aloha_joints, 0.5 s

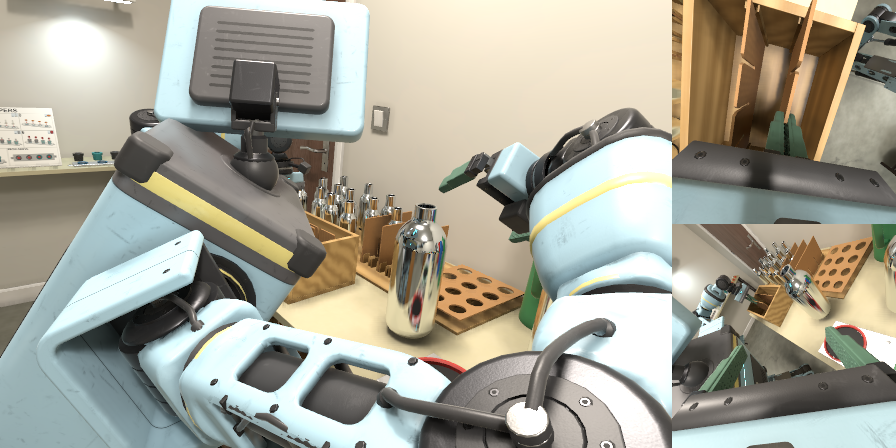R joints 149 58 -88 107 -27 62 -10, 437 -123 392, -6 88 -48, 84 -22 -50, 110. L joints 98 131 -62 130 119 -81 -60, 231 496 172, 11 -19 -98, -88 -48 0, 3. Torso joints 335. Base. Camera 127 -632 542, 20 93 -32, 98 -19 8
[1.716, 2.286, -1.081, 2.272, 2.073, -1.410, -1.040, 0.03, 2.603, 1.010, -1.537, 1.869, -0.478, 1.079, -0.169, 1.00, 0.335, 0.000, 0.000, 0.000]

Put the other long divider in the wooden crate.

[1.710, 2.281, -1.184, 2.297, 2.004, -1.320, -1.050, 0.00, 2.603, 1.009, -1.537, 1.868, -0.478, 1.079, -0.169, 1.00, 0.335, 0.000, 0.000, 0.000]
